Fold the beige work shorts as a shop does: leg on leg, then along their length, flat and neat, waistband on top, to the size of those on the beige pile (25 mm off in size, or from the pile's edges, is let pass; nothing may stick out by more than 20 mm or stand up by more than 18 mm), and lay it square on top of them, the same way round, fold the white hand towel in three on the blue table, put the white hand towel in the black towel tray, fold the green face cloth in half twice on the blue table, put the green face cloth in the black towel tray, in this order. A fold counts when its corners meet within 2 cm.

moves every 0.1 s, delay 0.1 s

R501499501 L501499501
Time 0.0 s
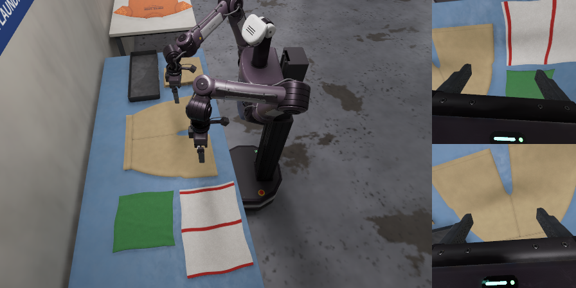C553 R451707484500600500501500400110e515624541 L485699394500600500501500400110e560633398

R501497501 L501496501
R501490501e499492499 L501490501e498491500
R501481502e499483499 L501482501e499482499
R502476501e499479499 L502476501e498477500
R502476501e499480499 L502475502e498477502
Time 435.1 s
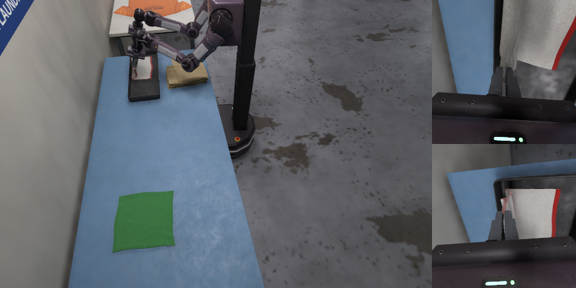C553 R350746661463593494591537515003e457724670 L360751602464593494592536515006e460721571

R497495499 L498495499500499501500
R498496499500499500500 L499496499
hold
L501498499
hold
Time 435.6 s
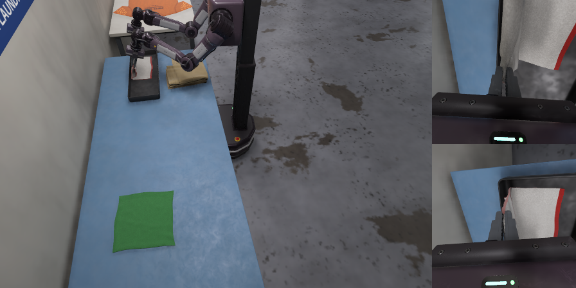C553 R349744660463593494591537516003e455723670 L359749602463593494592537515006e459720572

hold
hold
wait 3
R501497500500500499500
R501495500501500497500 L502499500500499499500
R501493500501500495500 L502498500
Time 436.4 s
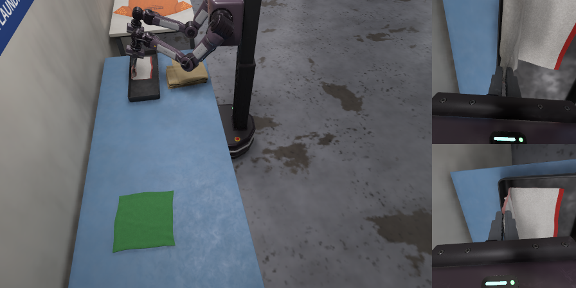C553 R349744660464593494592537516003e455722670 L359749602463593494592537515006e459720571

R501493501501501495500 L501498500500500499500
R502492501501501495500 L501498500500500499500
R502492501501500495500 L501497500500500499500
R501493500501500495500 L501497500500500499500
R501495500501500496500
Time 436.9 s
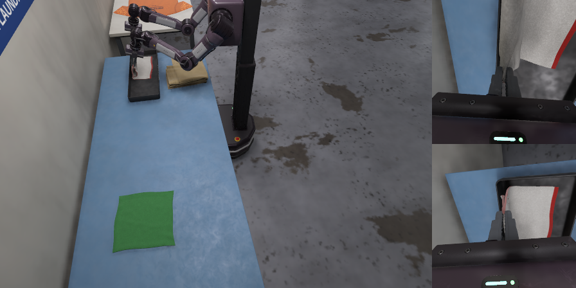C553 R349740661473596496595527516003e450718670 L359748602466594494592535516006e458719572

R502497500
hold
hold
hold
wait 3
R501499502 L501499502
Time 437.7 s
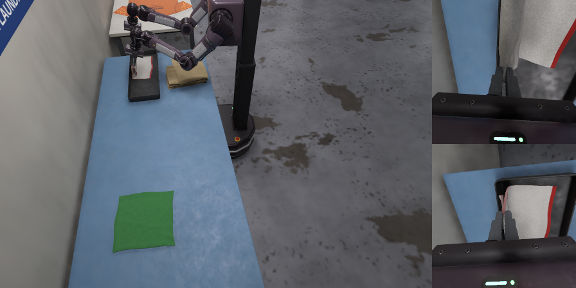C553 R349739661476597496596524516003e448716670 L359748602466594494593535516006e458719572

R501499504 L500499504
R501500506500501499500 L500498505
R501501506 L500498504
R501501505 L500499503
R502502504 L500500503500501501500
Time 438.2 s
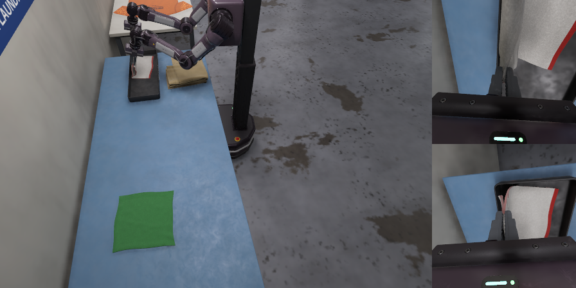C553 R349739663477597496596524515003e447716670 L358748604466594494592535516006e457718573

R503502504500500499500 L500499503
R503502503
R503503501 L501499500500500501500
R504504500 L501500500
R504504500500501501500 L502502499500500502500
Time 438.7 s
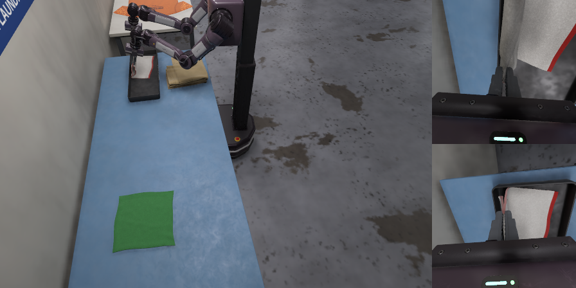C553 R349741665478597496596523515003e448717671 L358748606465593494592536515006e457718574

R505505500 L503503499
R506506501500500501500 L503504499500500502500
R505506501 L502503499
R505506500500500501500 L503503499500501501500
R505505499500501502500 L504503499500501501500
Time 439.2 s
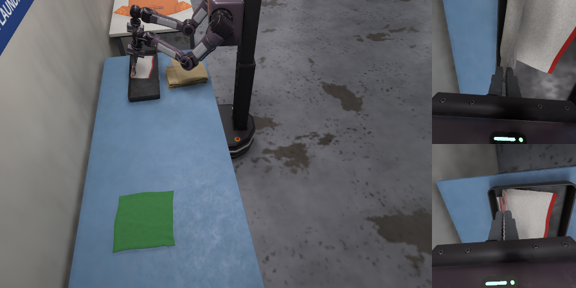C553 R351745666476597496596524515003e451720671 L358750606462592494591539515006e459720573

R506504499 L504503499
R506504500500501501500 L504502499500500501500
R505504500500501501500 L504502499500501501500
R505505500500501501500 L504502499
L503501499
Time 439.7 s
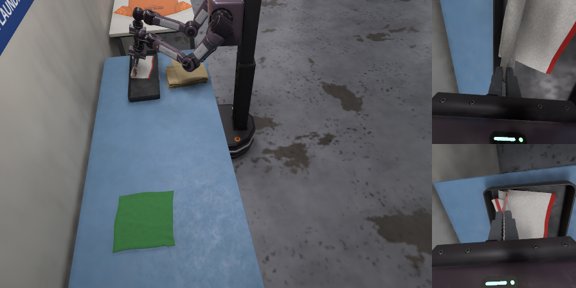C553 R354748666474596496595527513003e455723671 L360752606460592495591540513006e461722572

hold
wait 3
R502499499
R503500499 L503499499
R505502500500500501500 L505500500499501501500
R507504501500501501500 L506502500
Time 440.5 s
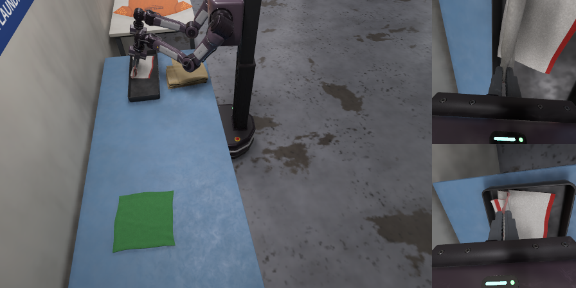C553 R354749666473596496595527513003e456724671 L360753606460592495591540513006e462722572

R508504500501501501500 L506502499500501500500
R508504500501501501500 L506502499500501500500
R509505501500502501500 L507503499500502500500
R509506501500502501500 L507503500
R509506500500501501500 L507503500500502501500
